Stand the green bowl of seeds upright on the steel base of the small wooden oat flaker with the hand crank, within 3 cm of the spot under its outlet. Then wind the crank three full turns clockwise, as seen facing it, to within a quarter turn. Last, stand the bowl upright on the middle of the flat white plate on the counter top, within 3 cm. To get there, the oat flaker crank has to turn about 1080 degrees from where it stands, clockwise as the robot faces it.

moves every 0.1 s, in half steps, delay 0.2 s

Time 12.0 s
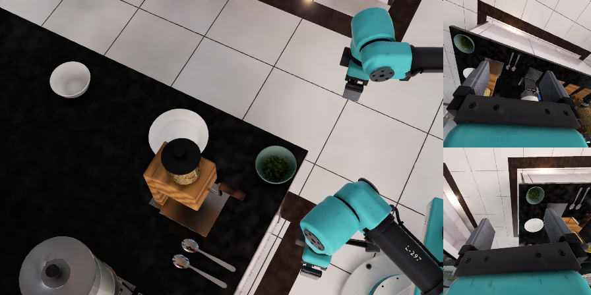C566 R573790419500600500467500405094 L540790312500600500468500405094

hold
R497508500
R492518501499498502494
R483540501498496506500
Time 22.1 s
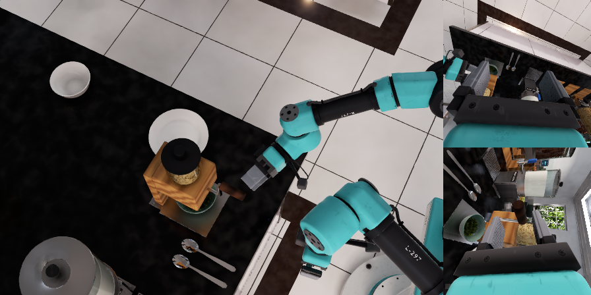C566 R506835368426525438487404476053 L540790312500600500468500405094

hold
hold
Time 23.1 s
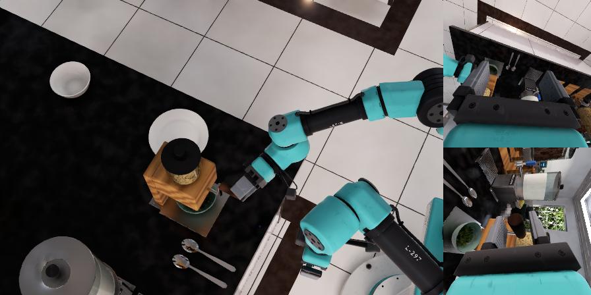C566 R497837361426524437487403477043 L540790312500600500468500405094

R491502492
R497502497500500500497
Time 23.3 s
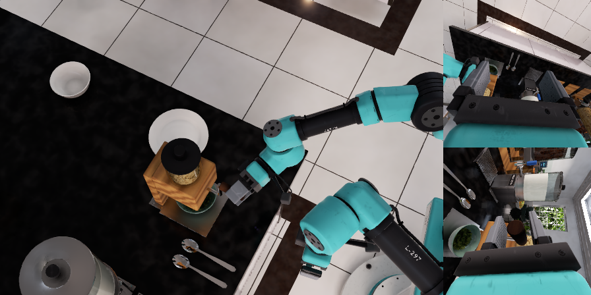C566 R494838358426524437487403477043 L540790312500600500468500405094

hold
R502500501500500500480
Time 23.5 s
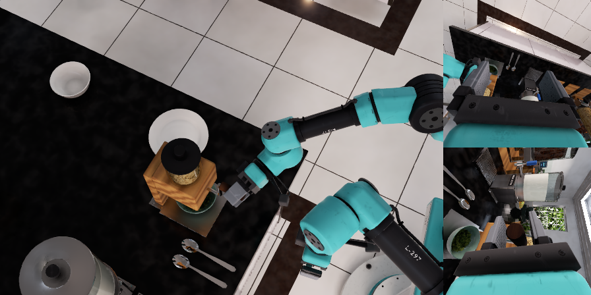C566 R494838358426524437487403477043 L540790312500600500468500405094

hold
R500500500
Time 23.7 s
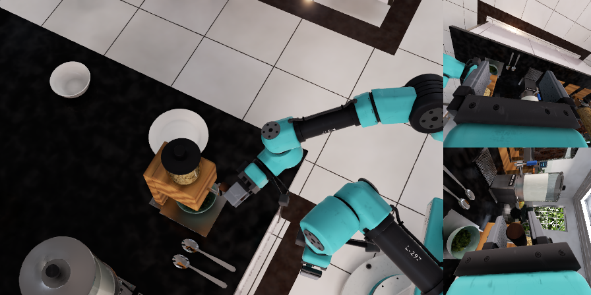C566 R494838358426524437487403477035 L540790312500600500468500405094

hold
hold
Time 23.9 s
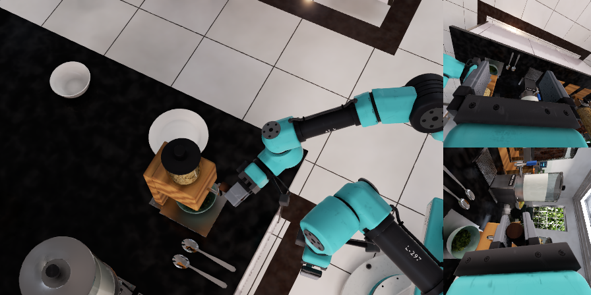C566 R494838358426524437488403477023 L540790312500600500468500405094

hold
R513504522
R526508546
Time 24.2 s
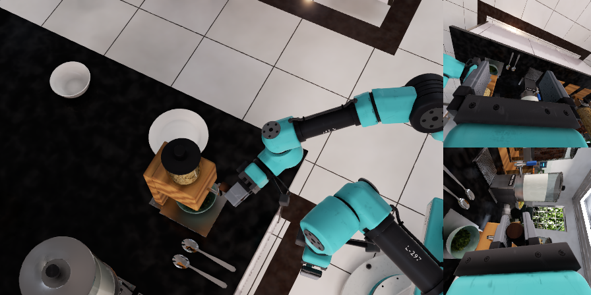C566 R494838358426524437488403477023 L540790312500600500468500405094

R537522570
R542536579500500497505
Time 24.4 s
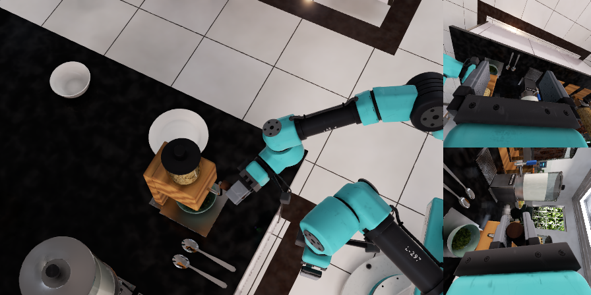C566 R495838361426524437488403477024 L540790312500600500468500405094

R541556575
R533570560
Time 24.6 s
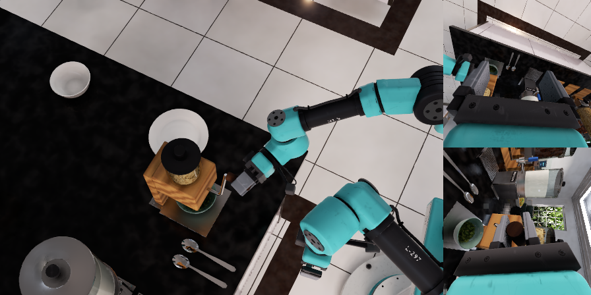C566 R499841368426524437488403477023 L540790312500600500468500405094

R521582540
R510590519 L500500500
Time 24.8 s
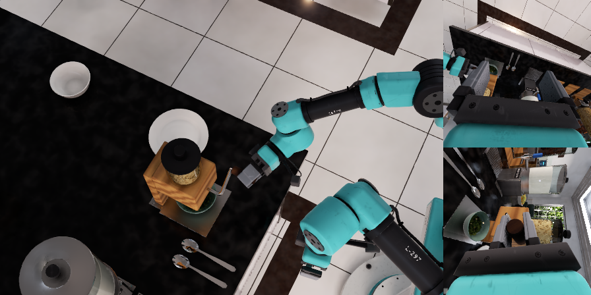C566 R503847375426523437489403478024 L540790312500600500468500405094

R497596495
R484592470
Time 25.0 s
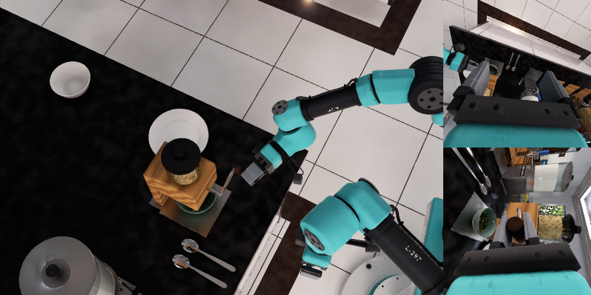C566 R505856379426523437489403478024 L540790312500600500467500405094

R472586447
R462570427 L500500500
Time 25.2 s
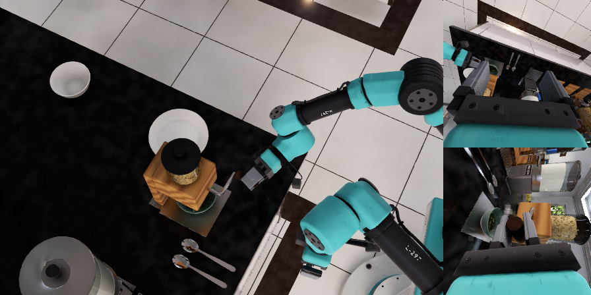C566 R504866378426523437489403478024 L540790312500600500467500405094

R454550412
R448530402
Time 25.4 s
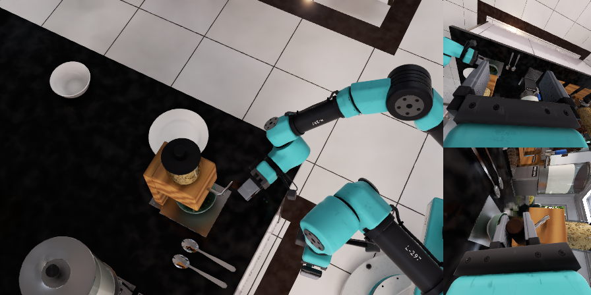C566 R501874372426523437489403478024 L540790312500600500468500405094

R446502400
R448480402
